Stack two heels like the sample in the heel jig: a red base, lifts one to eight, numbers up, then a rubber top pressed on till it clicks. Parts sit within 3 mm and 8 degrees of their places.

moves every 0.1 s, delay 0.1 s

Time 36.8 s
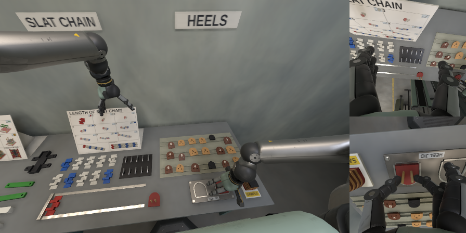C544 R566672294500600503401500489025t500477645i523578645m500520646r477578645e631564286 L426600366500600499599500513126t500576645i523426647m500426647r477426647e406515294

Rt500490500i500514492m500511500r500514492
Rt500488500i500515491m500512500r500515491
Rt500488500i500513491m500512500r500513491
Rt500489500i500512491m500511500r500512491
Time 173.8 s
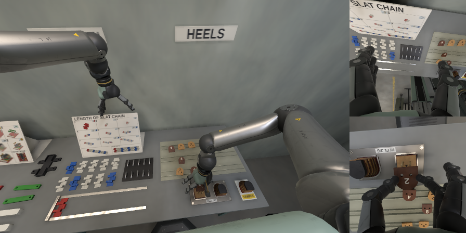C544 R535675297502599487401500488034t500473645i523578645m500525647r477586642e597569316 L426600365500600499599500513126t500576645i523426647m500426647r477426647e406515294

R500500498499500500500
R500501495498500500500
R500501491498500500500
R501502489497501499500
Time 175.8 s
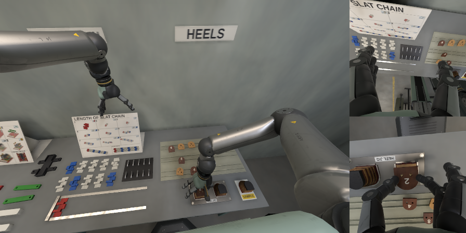C544 R535679293502598483401501489034t500473645i523578645m500525647r477586642e597573315 L426600365500600499599500513126t500576645i523426647m500426647r477426647e406515294

hold
R500505499
R500510499
R500515498
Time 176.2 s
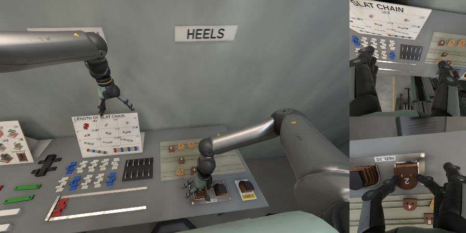C544 R535681293503598482401501489034t500473645i523578645m500525647r477586642e597573315 L426600365500600499599500513126t500576645i523426647m500426647r477426647e406515294

R500517499
R500515498
R500509499
R500504499
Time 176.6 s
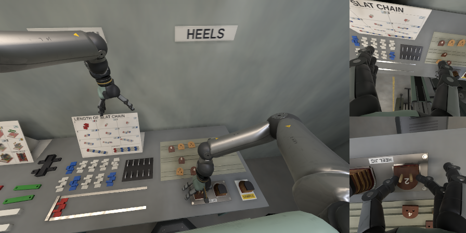C544 R535687292502598482401501489034t500473645i523578645m500525647r477586642e596578314 L426600365500600499599500513126t500576645i523426647m500426647r477426647e406515294

hold
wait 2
Rt500524491i500502499m500465483r500502499
Rt500510496i500510495m500482493r500507495
Rt500493499i500518490m500505499r500511492
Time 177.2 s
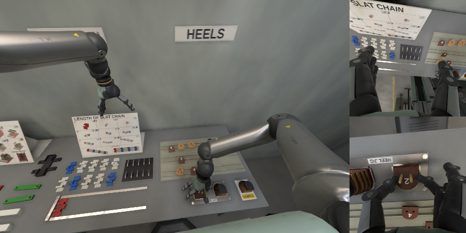C544 R535688293502598483401500489034t500473645i523578645m500525647r477587642e596578314 L426600365500600499599500513126t500576645i523426647m500426647r477426647e406515294

Rt500487500i500518489m500513500
Rt500486500i500513491m500516500r500509493
Rt500486500i500509492m500512500r500506496
Rt500492500i500506495m500505500
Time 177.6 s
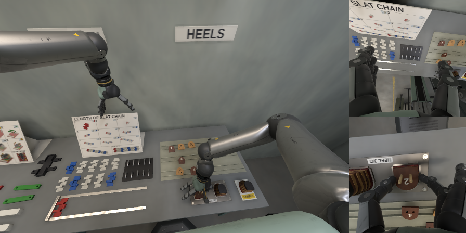C544 R535688292502598483401501489052t500464645i523597634m500534647r477595636e596578314 L426600365500600499599500513126t500576645i523426647m500426647r477426647e406515294

Rt500498500m500501500r500504496
Rt500502500r500505495
hold
hold
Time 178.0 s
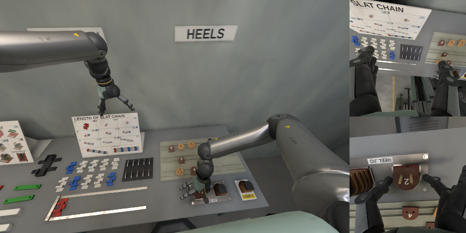C544 R535688292502598483401501489063t500458645i523603629m500539646r477600632e596578314 L426599365500600499599500513126t500576645i523426647m500426647r477426647e406515294

hold
R500496502
R499491506501500500500
R499489517502500500500e499488504
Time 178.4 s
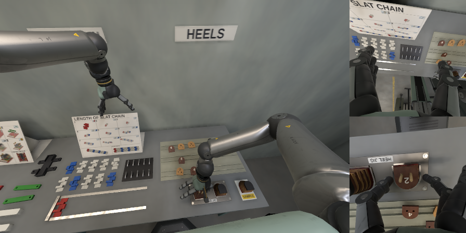C544 R535687293502598483401501489062t500460645i523603629m500539646r477602629e596578314 L426599365500600499599500513126t500576645i523426647m500426647r477426647e406515294

R498488531503499501500e499484505
R498490542503499501500
R498494547503500500500
R498497549503500500500
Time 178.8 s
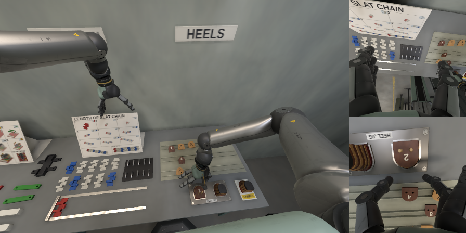C544 R535683308502599487401500488061t500460645i523603629m500539646r477602629e596572316 L426599365500600499599500513126t500576645i523426647m500426647r477426647e406515294

R499498549503499501500
R499498549503499501500e490492506
R499499549503499500500e484494508
R498499549504499500500e482497508
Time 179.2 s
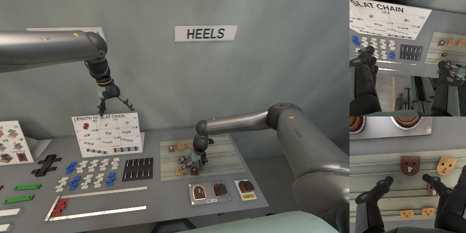C544 R534682330501600490401500488061t500460645i523603629m500539646r477602629e593569318 L426599365500600499599500513126t500576645i523426647m500426647r477426647e406515294

R499498549504500501500e483498507
R499498549504500501500e481498507
R499498549504499500500
R499499547503499500500
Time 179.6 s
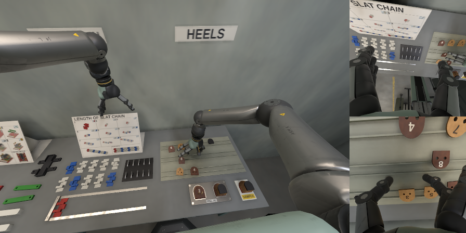C544 R534682352500600495401500487061t500460645i523603629m500539646r477602629e586568321 L426600365500600499599500513126t500576645i523426647m500426647r477426647e406515294

R498500544503500501500
R499502535503500501500
R500503521503499500500
R500503509
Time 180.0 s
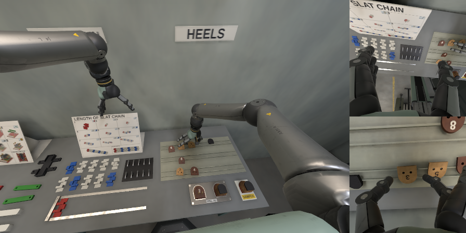C544 R534683369500600498401499486061t500460645i523603629m500539646r477602629e576569323 L426600365500600499599500513126t500576645i523426647m500426647r477426647e406515293

R500501502
R500500499
hold
hold
R501504498
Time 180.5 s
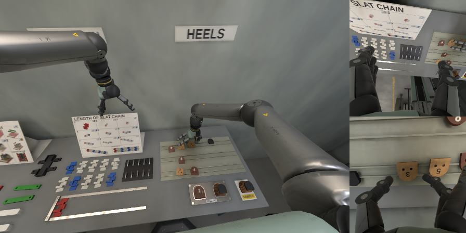C544 R534684371500600500401500485061t500460645i523603629m500539646r477602629e574570324 L426600365500600499599500513126t500576645i523426647m500426647r477426647e406514293

R501510498
R500515498
R499517499
R500515498
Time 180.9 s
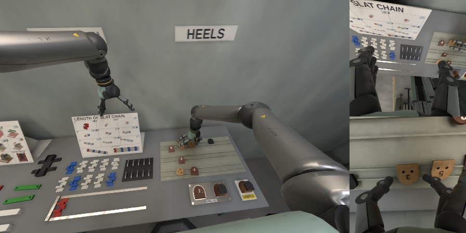C544 R534688371500600500401500486061t500460645i523603629m500539646r477602629e572573323 L426600365500600499599500513126t500576645i523426647m500426647r477426647e406515293

R501509498
R501503499501501500500
hold
R500499499
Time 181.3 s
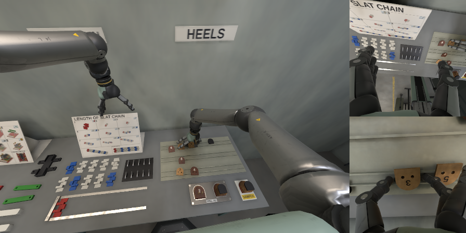C544 R534693371500600500401500486061t500460645i523603629m500539646r477602629e571576323 L426600365500600499599500513126t500576645i523426647m500426647r477426647e406515293

hold
Rt500502500m500498500
Rt500505500m500495500
hold
Rt500505500m500495500
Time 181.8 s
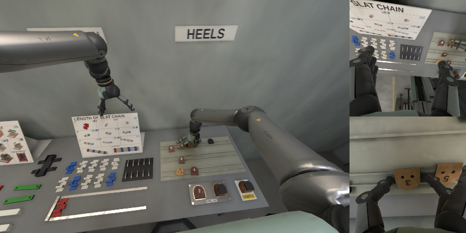C544 R534693371500600500401500486057t500462645i523603629m500536646r477602629e571576323 L426600365500600499599500513126t500576645i523426647m500426647r477426647e406515293

Rt500505500m500495500
Rt500505500m500495500
Rt500501500m500499500
Rt500506499i500498502m500490498r500500501
Rt500512497i500494505m500480495r500497503
Rt500516496m500474492r500494505
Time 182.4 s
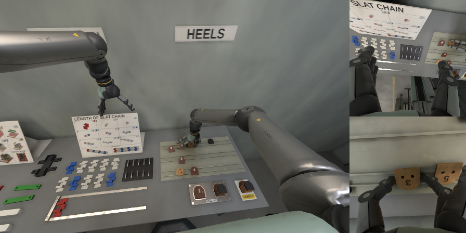C544 R534693371500600500401500486050t500466645i523603629m500533647r477603629e571576323 L426600365500600499599500513126t500576645i523426647m500426647r477426647e406515293

R500498498t500516496i500494505m500476493r500494505
R500491496t500517496i500494505m500475493r500494505
R501484492i500494505r500494505
R502481478i500493505r500493505e518484501
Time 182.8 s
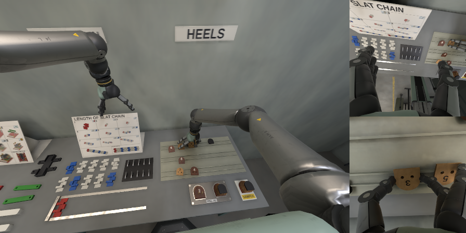C544 R534692371500600500401500486047t500466644i523596635m500531646r477597634e572575323 L426600365500600499599500513126t500576645i523426647m500426647r477426647e406515293

R502481462r500493505
R502484451500501500500r500493504
R502489446i500497502r500493504
R502492445499501500500
